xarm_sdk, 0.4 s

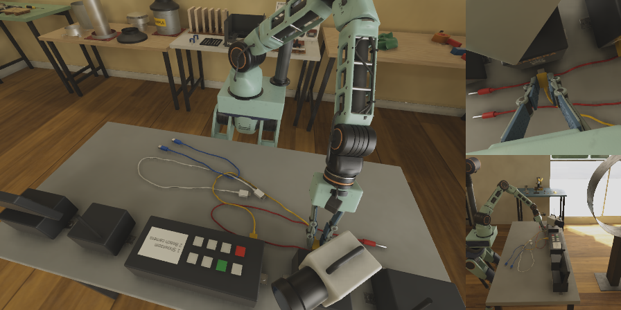R 560 294 849, 37 0 -93, 0 -100 0, 20. Base. Camera 828 125 1398, -68 -15 -72, -22 98 0
arm.set_servo_cartesian([560.2, 293.7, 848.6, 179.9, -21.9, -0.1])
arm.set_gripper_position(122)
base.move(0.0, 0.0, 0.0)

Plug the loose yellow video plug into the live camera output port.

arm.set_servo_cartesian([573.1, 293.6, 849.1, 179.9, -21.9, -0.1])
arm.set_gripper_position(0)
